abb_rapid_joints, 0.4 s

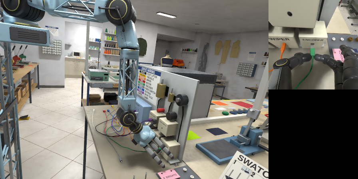R joints 36 86 -3 90 -33 -43 91, 699 -394 67, 69 -11 -71, -8 -99 7, 7, tips 0 -17 159, 30 95 177, 0 13 161, -30 95 176. Torso joints 948. Base. Camera 230 -982 565, 43 87 -24, 90 -41 11
MoveAbsJ [36.5,85.9,-3.1,90.1,-32.7,-42.5,91.2], vmax, fine, tool0;
g_MoveTo 6.9;
Set_thumb [0.0,-17.4,159.1];
Set_index [30.3,94.8,176.7];
Set_middle [0.0,12.8,161.0];
Set_ring [-30.3,94.9,176.4];
Set_torso [948.4];
Set_base [0.0,0.0,0.0];

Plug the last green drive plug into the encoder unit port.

MoveAbsJ [36.5,85.9,-2.5,88.9,-32.7,-41.0,92.1], vmax, fine, tool0;
g_MoveTo 0.0;
Set_thumb [0.0,2.1,145.9];
Set_index [30.3,95.0,176.0];
Set_middle [0.0,-16.5,139.6];
Set_base [0.1,0.0,0.0];
